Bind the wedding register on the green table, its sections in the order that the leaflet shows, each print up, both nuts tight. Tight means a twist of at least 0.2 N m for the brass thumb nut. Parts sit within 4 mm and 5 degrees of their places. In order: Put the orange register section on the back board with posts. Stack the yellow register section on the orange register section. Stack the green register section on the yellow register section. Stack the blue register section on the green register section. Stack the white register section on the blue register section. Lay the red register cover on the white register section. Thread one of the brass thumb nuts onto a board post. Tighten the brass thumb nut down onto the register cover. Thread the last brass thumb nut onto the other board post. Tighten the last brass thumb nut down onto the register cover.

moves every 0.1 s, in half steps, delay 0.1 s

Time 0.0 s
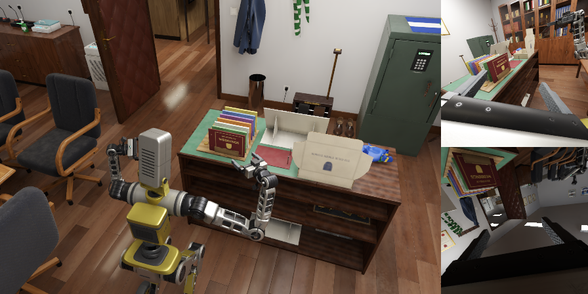C539 R520759543449507586414495449110e536825482 L393785598598507516512539409110e334853577

hold
R500498500 L500498500
R500490500e500490500 L500490500e500490500
R500480500e500480500 L500480500e501480498
R500472500e500472500 L500472500e501472498
R500464500e500464500 L500464500e500464500
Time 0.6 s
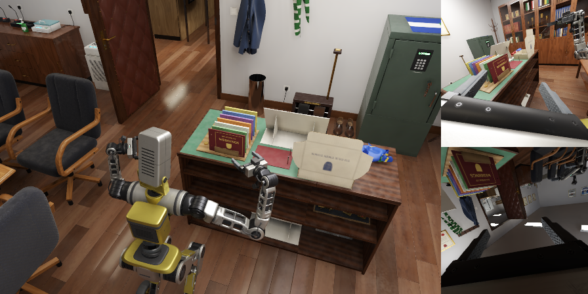C539 R520756543449507586414495449110e536821482 L392782598598507516512539409110e334848577

R500456500e501456498 L500456500e498456503
R498448499e503448499 L500448500e497450508
R500450500e503452499 L500452500e498452506
R500458500e500458500 L500458500e499458502
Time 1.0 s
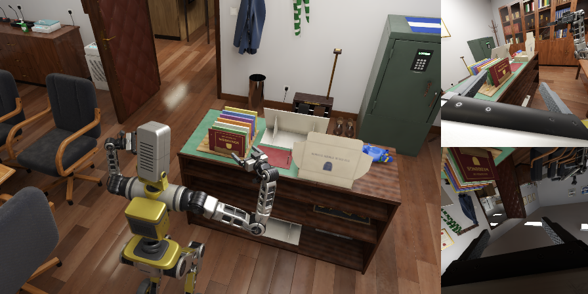C539 R520744543449507586414495449110e536810482 L392771598598507516512539409110e333838578

R500462500e500462500 L500460500e498460499
R500460500e500460500 L500460500e500460500
R500462500e500462500 L500462500e501462498
R500460500e500460500 L500460500e501462498
